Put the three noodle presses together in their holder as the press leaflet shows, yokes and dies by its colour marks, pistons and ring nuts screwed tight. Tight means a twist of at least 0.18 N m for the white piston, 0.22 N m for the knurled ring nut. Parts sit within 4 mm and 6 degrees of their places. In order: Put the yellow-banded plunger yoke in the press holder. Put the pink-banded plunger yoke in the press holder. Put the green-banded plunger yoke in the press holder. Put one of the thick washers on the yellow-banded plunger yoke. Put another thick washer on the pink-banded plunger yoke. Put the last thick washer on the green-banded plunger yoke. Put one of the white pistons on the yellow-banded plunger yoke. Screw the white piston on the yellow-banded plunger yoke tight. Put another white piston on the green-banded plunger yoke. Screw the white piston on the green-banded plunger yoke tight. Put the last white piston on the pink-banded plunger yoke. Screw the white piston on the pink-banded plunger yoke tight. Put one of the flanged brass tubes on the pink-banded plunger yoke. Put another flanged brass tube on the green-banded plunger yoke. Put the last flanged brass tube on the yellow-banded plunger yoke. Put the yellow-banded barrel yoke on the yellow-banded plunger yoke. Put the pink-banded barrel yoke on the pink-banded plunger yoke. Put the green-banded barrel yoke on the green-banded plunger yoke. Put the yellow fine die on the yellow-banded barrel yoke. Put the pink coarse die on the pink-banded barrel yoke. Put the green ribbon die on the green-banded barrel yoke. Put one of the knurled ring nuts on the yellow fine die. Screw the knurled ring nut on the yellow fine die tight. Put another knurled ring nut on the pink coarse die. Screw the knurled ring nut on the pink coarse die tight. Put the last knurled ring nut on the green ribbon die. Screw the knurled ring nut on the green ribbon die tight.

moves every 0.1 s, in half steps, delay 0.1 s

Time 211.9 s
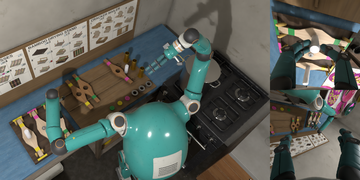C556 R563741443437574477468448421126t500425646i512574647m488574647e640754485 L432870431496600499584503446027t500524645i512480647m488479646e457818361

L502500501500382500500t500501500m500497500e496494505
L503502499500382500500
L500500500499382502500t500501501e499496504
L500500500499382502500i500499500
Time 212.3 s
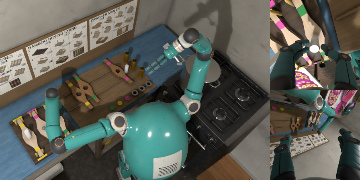C556 R563741443437575477468448420126t500425646i512574647m488574647e641753486 L433870431499600497595502531031t500525645i512477647m488477646e456817362

L500500500500382500500e499498502
L500500500500382500500
L500500500500382500500e500500500
L499500502499382502500
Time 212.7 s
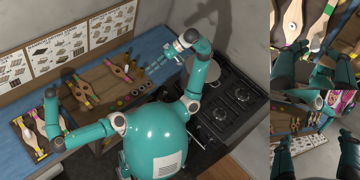C556 R563741443437575477468448420126t500425646i512574647m488574647e640753485 L433870431502600497535502594032t500525645i512476647m488476646e456815363

L499500502499384502500e501502496
L500500500500382500500
L500500500500382500500e505500493
L500502500500382500500
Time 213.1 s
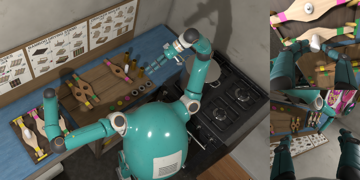C556 R563741443437575477468448420126t500425646i512574647m488574647e640753485 L433870431503600499448502586032t500525645i512476647m488476646e456815362

L500500500499382502500e505502491
L500500500500382500500
L500500500500384500500e501504496
L500500500500382500500
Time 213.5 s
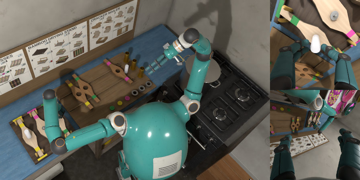C556 R563741443437575477468448420126t500425646i512574647m488574647e640754485 L432870431503600502401502512032t500525645i512476647m488476646e457815361

L500500500500382500500e504496495
L501502498498384499500e503498497
L500498500500394500500
L500498500500410500500e501500498
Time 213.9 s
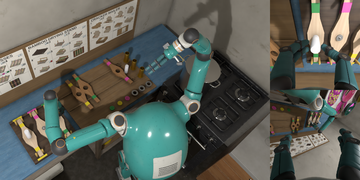C556 R563741443437574477468448421126t500425646i512574647m488574647e640754485 L432871431500600503428503431032t500525645i512476647m488476646e458815360

L500500500500448500500
L500502500500482500500
L500502500
hold
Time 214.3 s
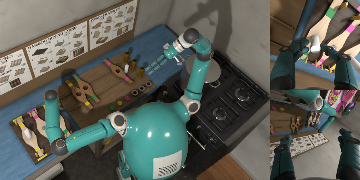C556 R563741443437575477468448420126t500425646i512574647m488574647e640753485 L432870431499600503463503407032t500525645i512476647m488476646e458815359

Lt500496500i500504500m500504500
Lt500495500i500505500m500505500
Lt500495500i500505500
L500500500500502500500t500501500i500505500m500505500
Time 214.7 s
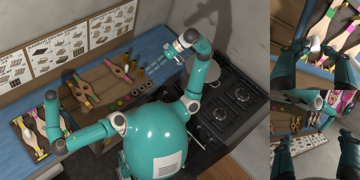C556 R563741443437575477468448420126t500425646i512574647m488574647e640753485 L432870431499600503463503407026t500522646i512480647m488480646e458815359

Lt500501500i500505500m500505500
L500500500500502500500i500505500m500505500
L500500500500504500500i500505500m500502500
L500500500500518500500t500498500i500501500
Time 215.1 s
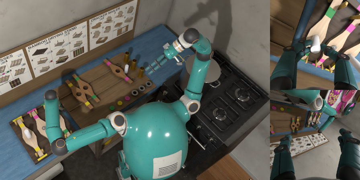C556 R563741443437574477468448421126t500425646i512574647m488574647e640753485 L432870431499600504462503408022t500523646i512484647m488484647e458815359

L500502500500538500500t500490497i500506498m500506498
L500504500500572500500t500482493i500511495m500512495e500502500
L500502500500602500500t500484494i500512495e496510505
L500502500500614500500t500484494i500512495m500512496
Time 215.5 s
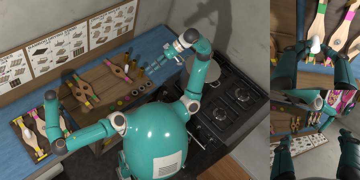C556 R563741443437574477468448421126t500425646i512574647m488574647e640753485 L432871431500600504428503431019t500521645i512486646m488485646e458815359

L500502500500618500500t500482493i500513495m500513495e495502507
L500500500500620500500t500480492i500515494m500515494
L500502500501618498500e495502509
L502502501501618498500t500480491
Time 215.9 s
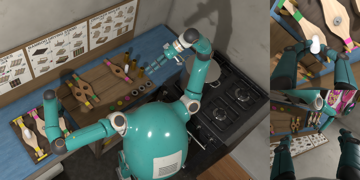C556 R563741443437575477468448421126t500425646i512574647m488574647e641753486 L432871431503600502401502513018t500520645i512486646m488485646e457815360

L502500501500618500500e495502507
L502500501500616500500
L502502501500618500500e495502507
L503502499500618500500
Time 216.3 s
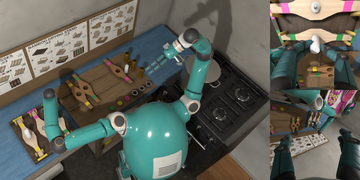C556 R563741443437575477468448421126t500425646i512574647m488574647e641753486 L432871431503600499448503585018t500520645i512486646m488485646e456815362

L503502499500618500500e499502502
L501502498500618500500
L501502498501618498500e500504500
L503502497499618497500
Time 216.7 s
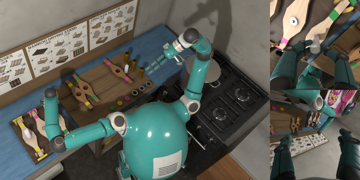C556 R563741443437574477468448421126t500425646i512574647m488574647e640753486 L432871431501600497535502594018t500520645i512486646m488485646e456815363

L503502497500618500500e501508498
L503504497500618500500
L501504496500618500500e504506495
L501504496499616497500
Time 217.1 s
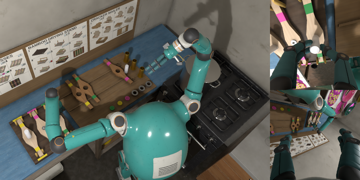C556 R563741443437574477468448421126t500425646i512574647m488574647e641753486 L432871431498600497595503531018t500520645i512486646m488485646e456816362

L501504496499618497500e503512492
L501506496500618500500t500481492i500516493
L501506496500618500500e505508493
L501506498498602499500
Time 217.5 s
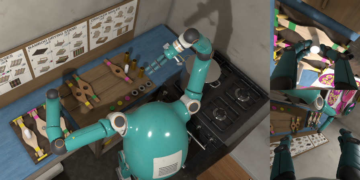C556 R563741443437575477468448420126t500425646i512574647m488574647e641753486 L432871431496600500584503446017t500520645i512484647m488487645e457817361

L502506501499582497500i500520492m500511496
L502506501501548498500i500522491m500507498e500506500
hold
Li500523490m500503499
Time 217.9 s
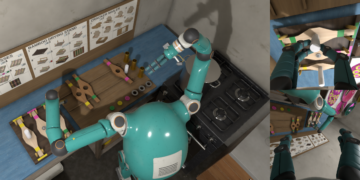C556 R563741443437575477468448420126t500425646i512574647m488574647e641753486 L432871431496600502549503413015t500519644i512482647m488493644e457819360

L504506499498502499500
Lt500486495i500518493m500502499
Lt500495499i500507499m500501500
Lt500501500i500499500m500499500
Lt500502500i500498500m500498500
